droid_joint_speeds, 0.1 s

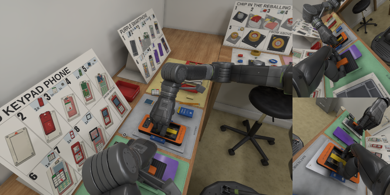R joints 74 27 -59 95 87 -78 -30, 485 -18 839, 0 -1 -100, 0 100 -1, 4, tips 18 33 106, 19 60 108, 6 44 67, -10 42 60, -21 40 54. L joints 78 49 -56 98 105 -83 -44, 480 172 893, 0 -1 -100, 1 100 -1, 7, tips 17 -31 107, 18 -61 108, 6 -45 65, -10 -43 58, -22 -41 53. Torso joints 187. Base. Camera 391 369 1358, 30 -68 -67, -92 -40 -1

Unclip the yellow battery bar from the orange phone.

[0.01, 0.00, 0.01, 0.00, 0.01, -0.01, 0.00, 1.00, 0.002, 0.005, -0.009, 0.000, 0.000, 0.000, 0.000, 0.000, -0.009, 0.000, 0.000, 0.000, 0.000, 0.000, 0.000, 0.00, 0.00, 0.00, 0.00, 0.00, 0.00, 0.00, 1.00, 0.000, 0.000, 0.000, 0.000, 0.000, 0.000, 0.000, 0.000, 0.000, 0.000, 0.000, 0.000, 0.000, 0.000, 0.000, 0.000, 0.000, 0.000, 0.00]
